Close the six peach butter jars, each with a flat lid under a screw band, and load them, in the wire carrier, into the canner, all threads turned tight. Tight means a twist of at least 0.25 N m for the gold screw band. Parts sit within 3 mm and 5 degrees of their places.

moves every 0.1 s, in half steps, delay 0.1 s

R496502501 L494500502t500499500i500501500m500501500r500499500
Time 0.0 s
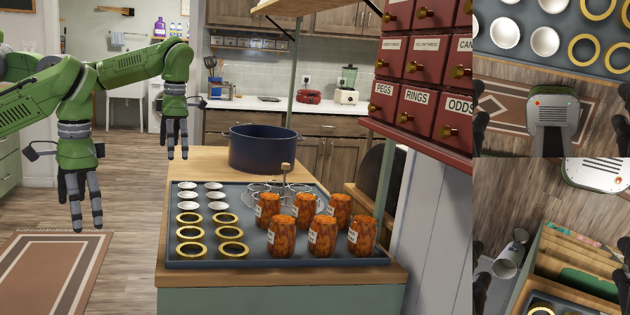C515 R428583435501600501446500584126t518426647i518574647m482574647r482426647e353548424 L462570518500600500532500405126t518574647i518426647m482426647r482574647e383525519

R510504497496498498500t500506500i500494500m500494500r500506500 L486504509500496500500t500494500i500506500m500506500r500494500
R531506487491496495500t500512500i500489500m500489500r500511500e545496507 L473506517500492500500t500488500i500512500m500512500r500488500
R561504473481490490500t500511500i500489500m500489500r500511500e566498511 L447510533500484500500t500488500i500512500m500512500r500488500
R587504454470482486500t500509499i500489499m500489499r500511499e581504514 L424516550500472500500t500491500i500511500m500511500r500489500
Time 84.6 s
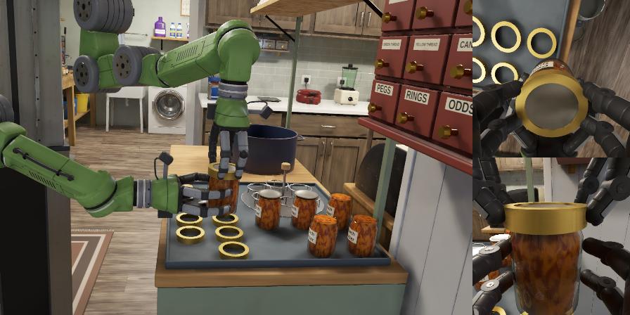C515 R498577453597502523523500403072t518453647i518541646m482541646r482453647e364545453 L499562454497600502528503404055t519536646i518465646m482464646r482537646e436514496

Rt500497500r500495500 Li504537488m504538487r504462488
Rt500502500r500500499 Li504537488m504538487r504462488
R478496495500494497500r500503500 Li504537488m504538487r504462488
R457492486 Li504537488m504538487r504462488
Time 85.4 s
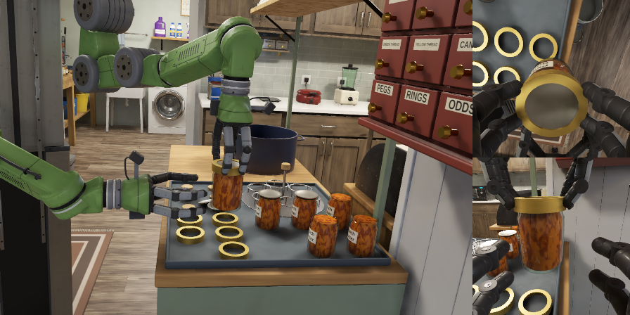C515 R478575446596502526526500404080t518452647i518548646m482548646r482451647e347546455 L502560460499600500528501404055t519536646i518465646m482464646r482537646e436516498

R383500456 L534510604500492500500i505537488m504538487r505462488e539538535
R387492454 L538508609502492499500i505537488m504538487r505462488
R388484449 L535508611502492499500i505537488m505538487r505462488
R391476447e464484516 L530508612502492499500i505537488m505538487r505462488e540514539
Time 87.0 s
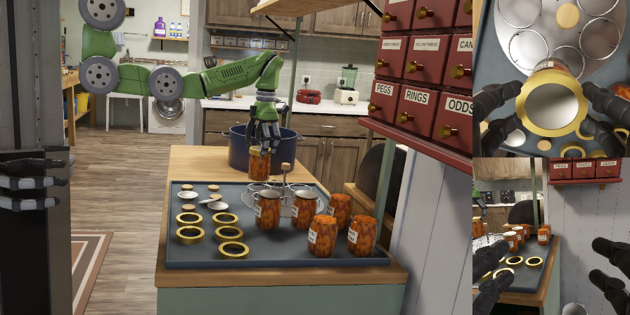C515 R424564420596500527527500404080t518452647i518548646m482548646r482451647e324541465 L526577556500600499549499413055t519536646i518465646m482464646r482537646e448526531

L503522557503500497500i505537488m505538487r505462488
L500512534i505537488m505538487r505462488
L496506514i505537488m505538487r505462488
Li505537488m505538487r505462488
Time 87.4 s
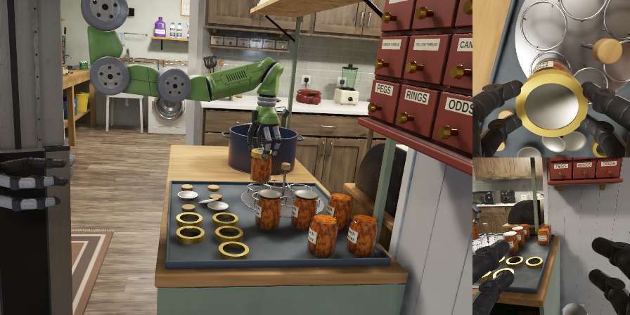C515 R423564420596500527527500404080t518452647i518548646m482548646r482451647e324541465 L528581566500600500549500413055t519536646i518465646m482464646r482537646e450527535

Li505537488m505538487r505462488
Li505537488m505538487r505462488
Li505537488m505538487r505462488
L493514498i505537488m505538487r505462488
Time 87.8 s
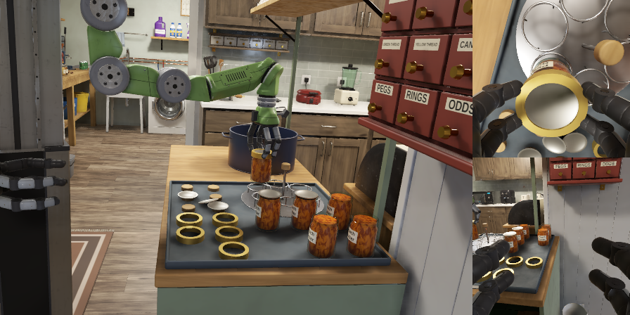C515 R423564420596500527527500404080t518452647i518548646m482548646r482451647e324541465 L528581566501600500549500413055t519536646i518465646m482464646r482537646e450527535

L495540497i505537488m505538487r505462488
L495552497500500503500i505537488m505538487r505462488
L493546498i505537488m505538487r505462488
L490532498i505537488m505538487r505462488
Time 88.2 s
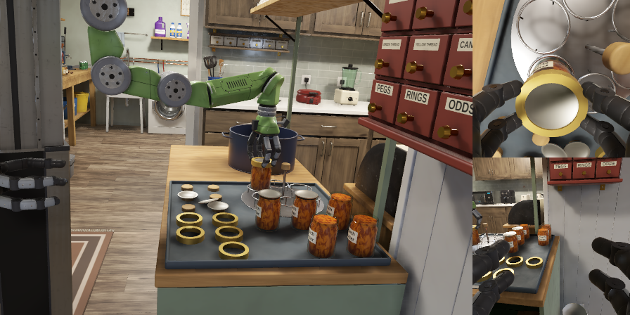C515 R423564420596500527527500404080t518452647i518548646m482548646r482451647e324541465 L528589566499600500549500413055t519536646i518465646m482464646r482537646e451530535

L490522498i505537488m505538487r505462488
L490512498i505537488m505538487r505462488
L487504497i505537488m505538487r505462488
L487504497i505537488m505538487r505462488
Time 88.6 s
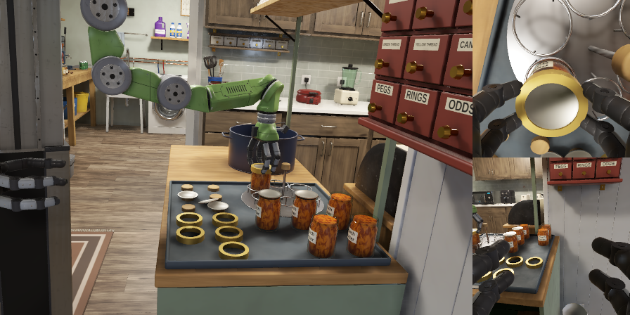C515 R423564420596500527527500404080t518452647i518548646m482548646r482451647e324541465 L528593565500600500549500413055t519536646i518465646m482464646r482537646e451533535

Li505537488m505538487r505462488
Li505537488m505538487r505462488
Li505537488m505538487r505462488
L493498498i505537488m505538487r505462488
Li505537488m505538487r505462488
L493500498i505537488m505538487r505462488
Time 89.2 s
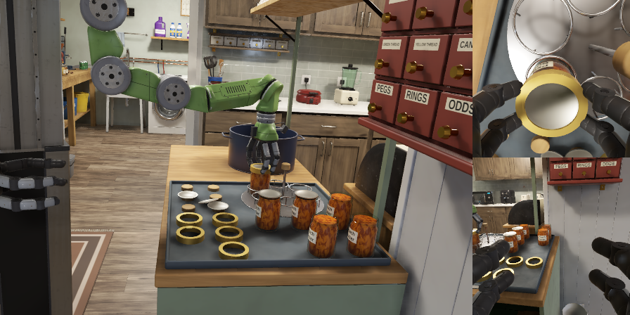C515 R423564420596500527527500404080t518452647i518548646m482548646r482451647e324541465 L528593565499600500549500413055t519536646i518465646m482464646r482537646e451533535

Li505537488m505538487r505462488
Li505537488m505538487r505462488
L492498496i505537488m505538487r505462488
Li505537488m505538487r505462488
Li505537487m505538486r505462488
Li505537487m505538486r505462488
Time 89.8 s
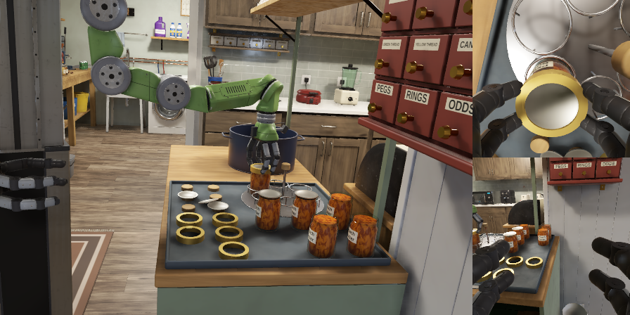C515 R423564420596500527527500404080t518452647i518548646m482548646r482451647e324541465 L528593565499600500549500413056t519536646i518465646m482464646r482537646e450533535

L492500499t499483496i503525494m503526493r503474494
Lt500496499i501506499m501506499r501494499
Lt500501500i500499500m500499500r500501500
Lt500501500i500499500m500499500r500501500
Lt500501500i500499500m500499500r500501500
Lt500502500i500498500m500498500r500501500
Lt499506500i500493500m500494500r500505500
Lt499507500i500492500m500493500r500506500
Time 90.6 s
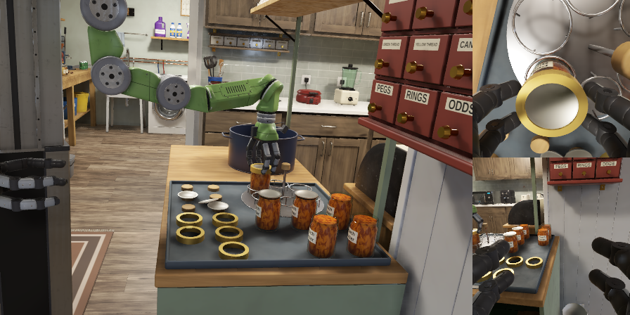C515 R423564420596500527527500404080t518452647i518548646m482548646r482451647e324541465 L528593565499600500549500413061t519539646i518462646m482461646r482540646e451533535

Lt499504500i500495500m500496500r500505500
Lr500501500
L493498498
L492486499
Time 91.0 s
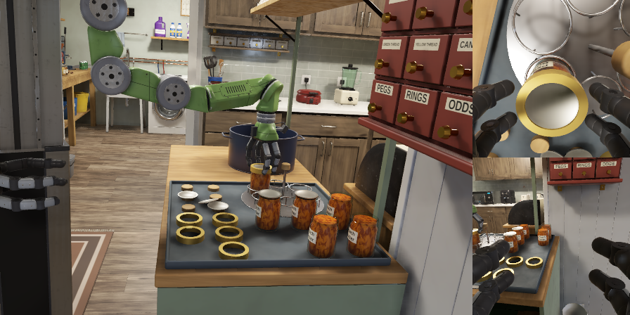C515 R423564420596500527527500404080t518452647i518548646m482548646r482451647e324541465 L528593565499600500549500413073t518545646i518456646m482456646r482545646e451533535

L486470493502494499500
L474456472500474500500
L463456445500452500500
L451476419500430500500
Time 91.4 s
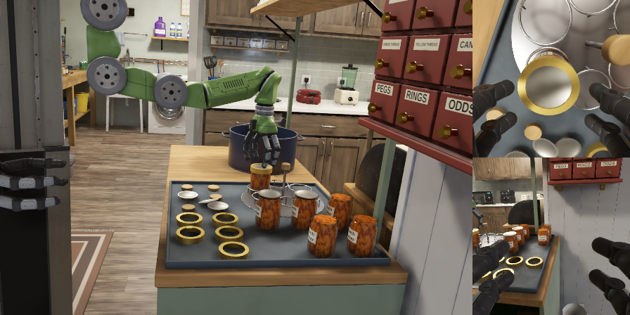C515 R424564420596500527527500404080t518452647i518548646m482548646r482451647e324541465 L524584560501600500564500423073t518545646i518456646m482456646r482544646e446532532

L443502402498416501500
L439518397498414501500
L440526399500414503500
L443528399498416501500
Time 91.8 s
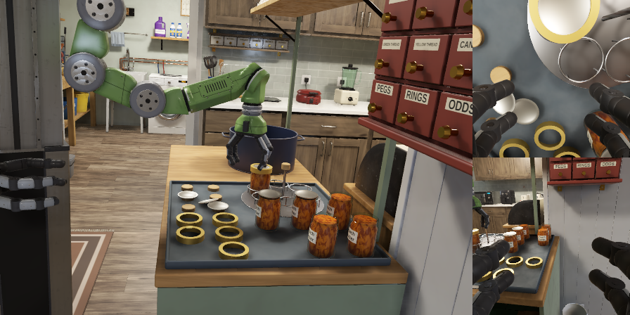C515 R423564420596500527527500404080t518452647i518548646m482548646r482451647e324541465 L513586539501600501597499476073t518545646i518456646m482456646r482544646e433540523

L443530399498418501500
L440528399498420501500
L440528399498422501500
L440528396498424501500
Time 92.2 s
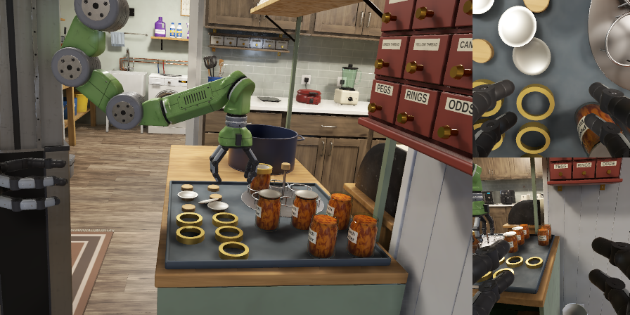C515 R423564420596500527527500404080t518452647i518548646m482548646r482451647e324541465 L502591518501600501593499536073t518545646i518456646m482456646r482544646e421548518

L440528396497426503500
L442526398496428501500
L443526399498430501500
L442528398498430501500
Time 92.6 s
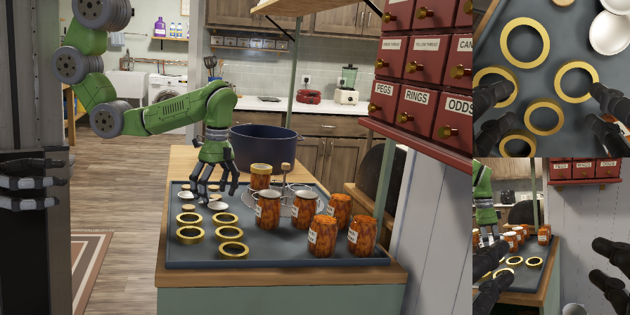C515 R423564420596500527527500404080t518452647i518548646m482548646r482451647e324541465 L491595499501600500566499575073t518545646i518456646m482456646r482544646e415552516

L442526398497432500500
L442526398498432501500
L444524401498434501500
L452522413497442500500
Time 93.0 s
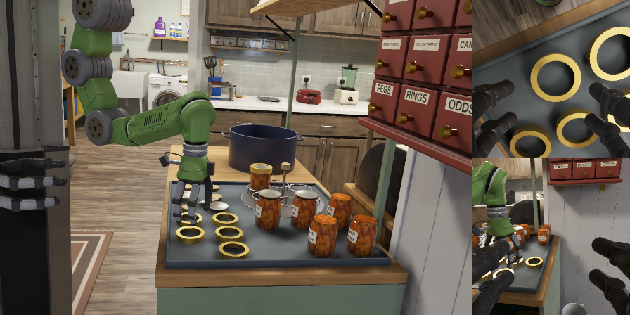C515 R423564420596500527527500404080t518452647i518548646m482548646r482451647e324541465 L478601475501600501515499599073t518545646i518456646m482456646r482544646e413559514

L458518431497452500500
L471512452497468503500
L481506471497482503500
L490504488498492501500
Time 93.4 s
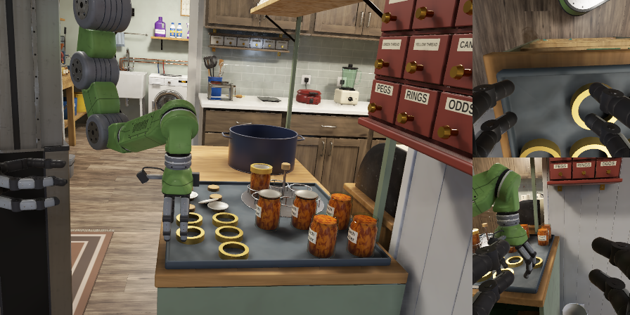C515 R423564420596500527527500404080t518452647i518548646m482548646r482451647e324541465 L472604464500600500489500599073t518545646i518456646m482456646r482544646e413560512

hold
hold
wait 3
L497502497
hold
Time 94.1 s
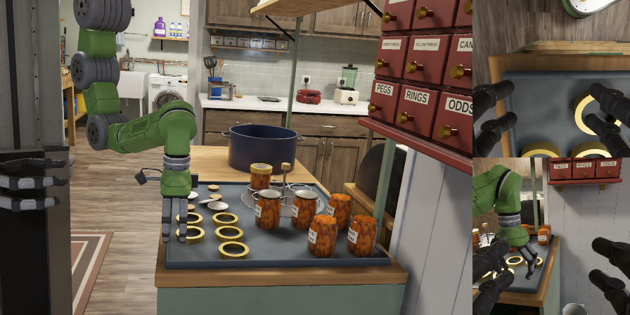C515 R423564420596500527527500404080t518452647i518548646m482548646r482451647e324541465 L472604464500600500488500599073t518545646i518456646m482456646r482544646e413560512

hold
hold
B496503500
B487511500
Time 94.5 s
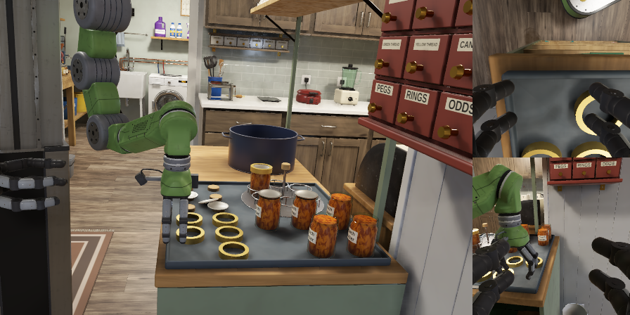C515 R423564420596500527527500404080t518452647i518548646m482548646r482451647e324541465 L472604464500600500488500599073t518545646i518456646m482456646r482544646e414560512

B477521500
L498500510 B467529500
B460535500
B456538500
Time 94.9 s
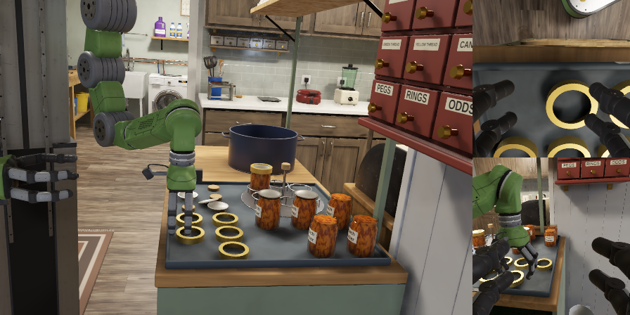C515 R426564438596500527527500404080t518452647i518548646m482548646r482451647e326541483 L475604481500600500488500599073t518545646i518456646m482456646r482544646e416560531

B456538500
B459535500
B466530500
B475522500
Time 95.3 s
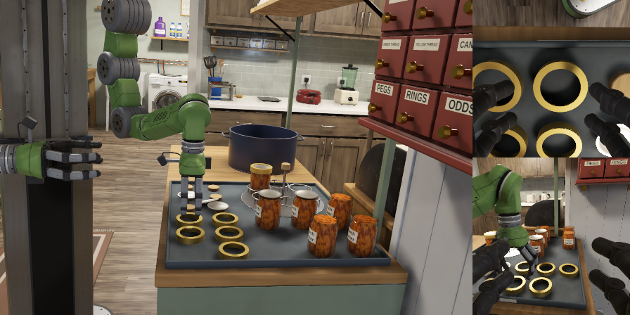C515 R429563461596500527527499404080t518452647i518548646m482548646r482451647e329541501 L477604504500600500488500599073t518545646i518456646m482456646r482544646e418560549

B485513500
hold
hold
hold
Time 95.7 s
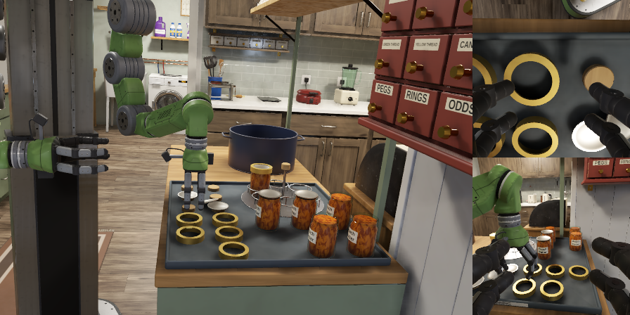C515 R429563467596500527527500404080t518452647i518548646m482548646r482451647e330541511 L478604510500600500488500599073t518545646i518456646m482456646r482544646e419560558

hold
hold
hold
hold
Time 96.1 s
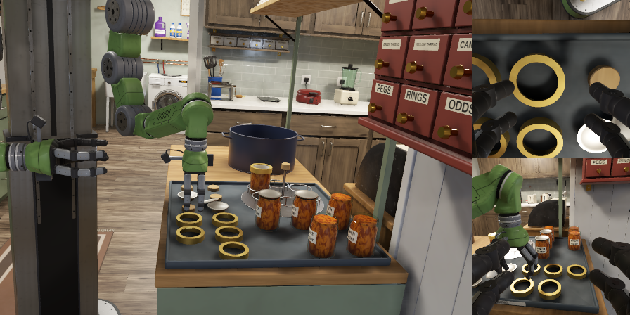C515 R429564466596500527527500404080t518452647i518548646m482548646r482451647e330541511 L478604509500600500488500599073t518545646i518456646m482456646r482544646e420560558

hold
hold
R493502495 L492504484500498500500
L488508473500496500500
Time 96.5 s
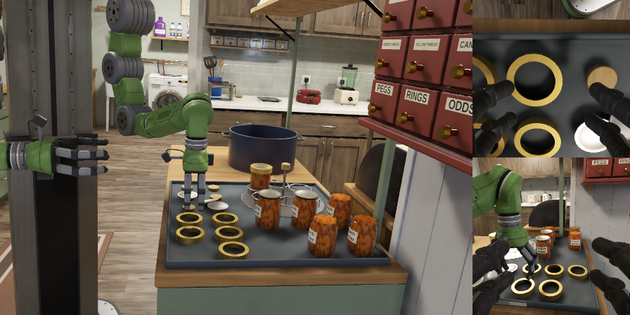C515 R429564466596500527527500404080t518452647i518548646m482548646r482451647e330541511 L478605509500600500488500599073t518545646i518456646m482456646r482544646e420561558

L488510473500496500500
L489508478
L493504488500498500500
R496502498
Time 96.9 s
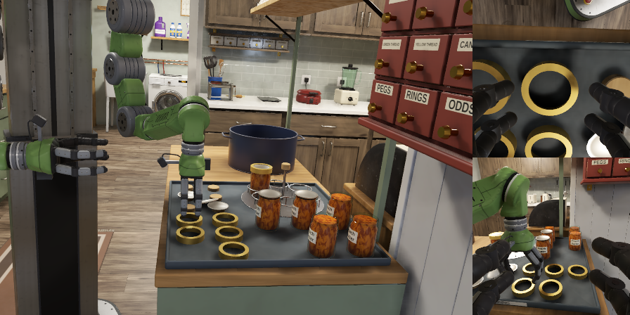C515 R429564467596500527527500404080t518452647i518548646m482548646r482451647e330541511 L476606504500600500485500599073t518545646i518456646m482456646r482544646e421561556

L496502498
hold
hold
L497512500
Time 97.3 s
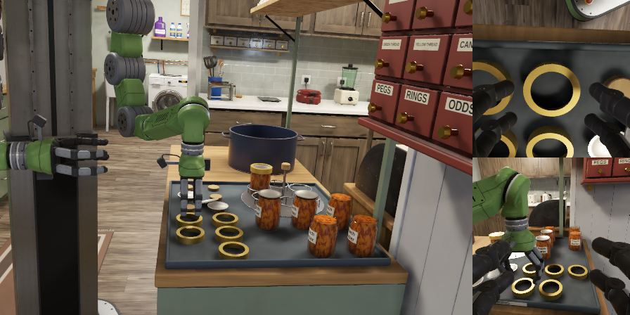C515 R429564467596500527527500404080t518452647i518548646m482548646r482451647e330541511 L476606504500600500485500599073t518545646i518456646m482456646r482544646e421561556

L497524500
L497534500
L496536498499500498500
L496528498
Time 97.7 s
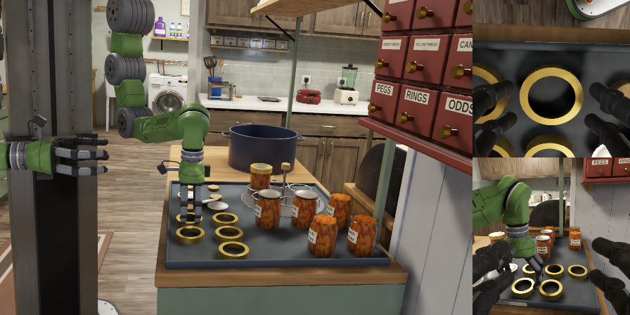C515 R429564467596500527527500404080t518452647i518548646m482548646r482451647e330541511 L476612504500600500485500599073t518545646i518456646m482456646r482544646e420562557

L496518501
L496510501
hold
L496502498
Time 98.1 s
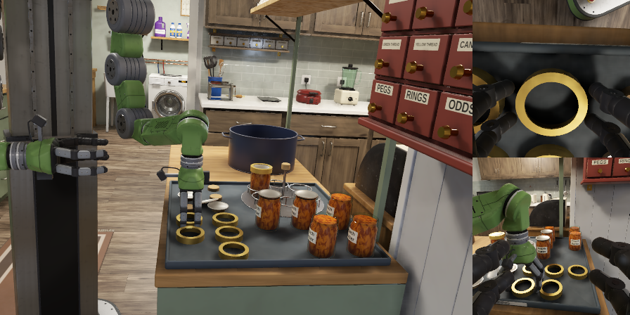C515 R429564467596500527527500404080t518452647i518548646m482548646r482451647e330541511 L476615504500600500485500599073t518545646i518456646m482456646r482544646e420563557

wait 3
Lt500494500i500505500m500505500r500495500
hold
Li500505500m500505500r500495500
Lt500495500i500505500m500505500r500495500
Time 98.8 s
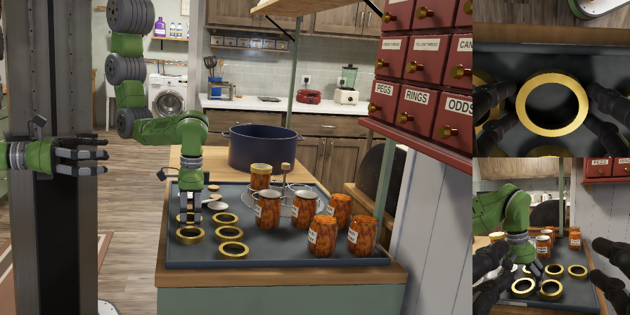C515 R429564467596500527527500404080t518452647i518548646m482548646r482451647e330541511 L476615504500600500485501599064t518540646i518459646m482460646r482540646e420563557

Lt500495500i500505500m500505500r500495500
Li500505500m500505500r500495500
Lt500500501i500501500m500501500r500499500
Lt500491499i500514498m500515498r500486498
Lt500480496i500529493m500529493r500471493
Lt500472491i500540486m500540486r500460486
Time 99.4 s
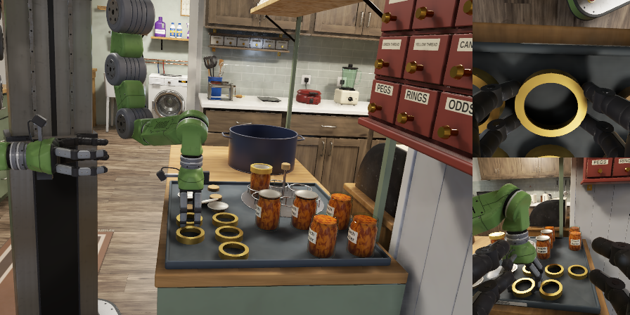C515 R429564467596500527527500404080t518452647i518548646m482548646r482451647e330541511 L476615504500600500485500599056t518536647i518464646m482464646r482536647e420563557

L500494500i500538487
L504478499500496500500m500538487
L521460501502484499500t500474492
L547442500502468499500r500463487
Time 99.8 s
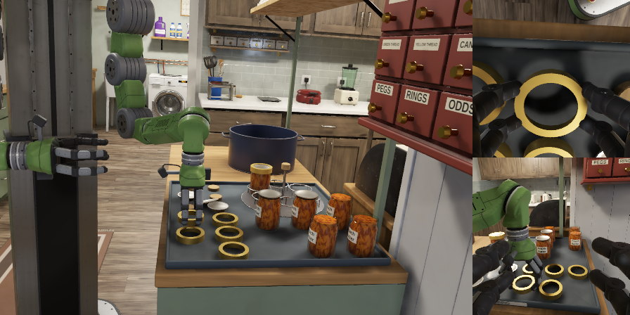C515 R429564467596500527527500404080t518452647i518548646m482548646r482451647e330541511 L479611504501600500480500598054t519535646i518464646m482464646r482535646e421562556

L570430500501456502500
L584424501501450502500
L589426502500448500500
L589428502502448499500
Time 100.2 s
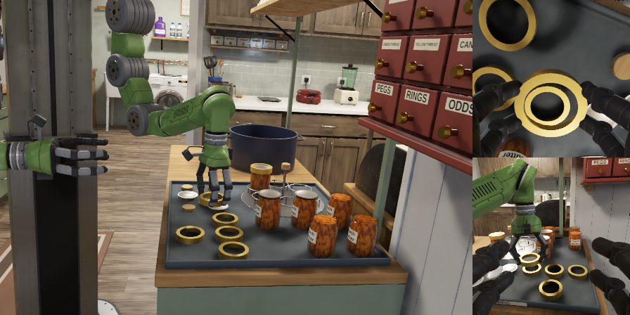C515 R429564467596500527527500404080t518452647i518548646m482548646r482451647e330541511 L497595504500600500447500585054t519535646i518464646m482464646r482535646e434556547

L593436503502446499500
L599452504502444499500
L599466504502446499500
L588474503499454498500
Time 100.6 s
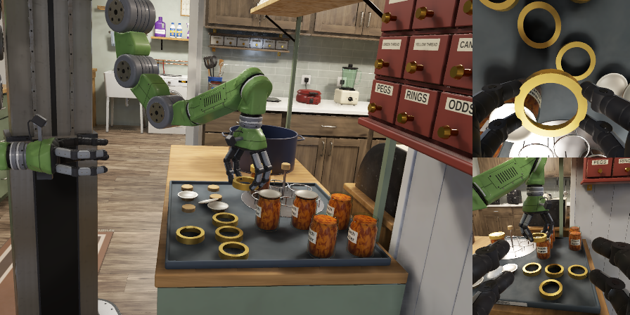C515 R429564467596500527527500404080t518452647i518548646m482548646r482451647e330541511 L519585505499600501417499556054t519535646i518464646m482464646r482535646e452546540

L566482505499464498500
L539488504500476497500
L515492503500488497500
L500494503
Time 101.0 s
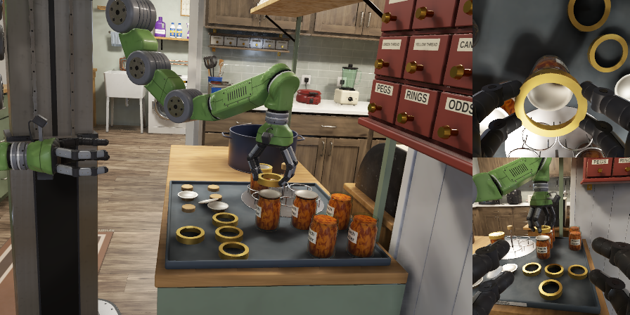C515 R430564467596500527527500404080t518452647i518548646m482548646r482451647e330541511 L530582505499600501408499539054t519535646i518464646m482464646r482535646e460542538

L494496502
hold
hold
hold
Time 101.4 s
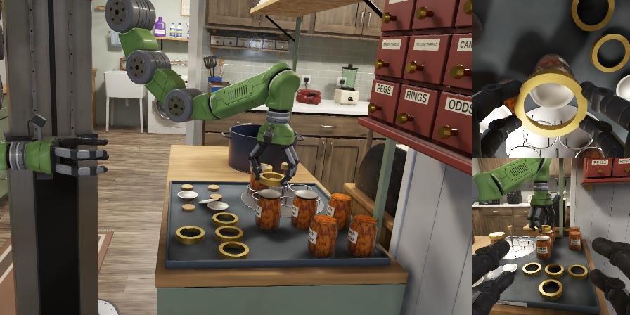C515 R429564467596500527527500404080t518452647i518548646m482548646r482451647e330541511 L531582505500600500408500538054t519535646i518464646m482464646r482535646e461542538

hold
L491496505
hold
hold
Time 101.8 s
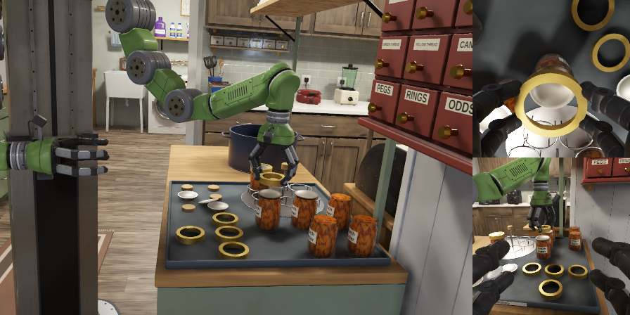C515 R429564467596500527527500404080t518452647i518548646m482548646r482451647e330541511 L531582506500600500408500538054t519535646i518464646m482464646r482535646e461542538

hold
L493516504500498500500
L493534504
L493534504
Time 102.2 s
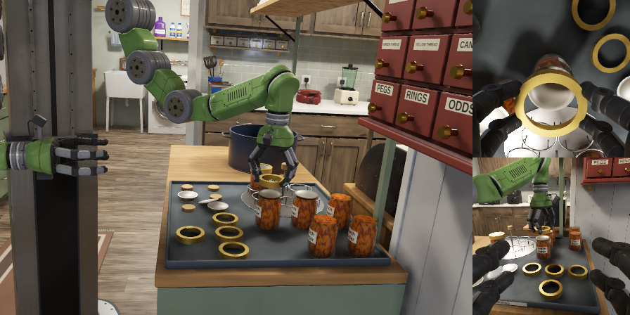C515 R429564467596500527527500404080t518452647i518548646m482548646r482451647e330541511 L530585506500600500407500538054t519535646i518464646m482464646r482535646e461543538

L494522502
L493512501t499474492i501538487m501538487r501463487
L493506501i501538487m501538487r501463487
L493506501i501538487m501538487r501463487
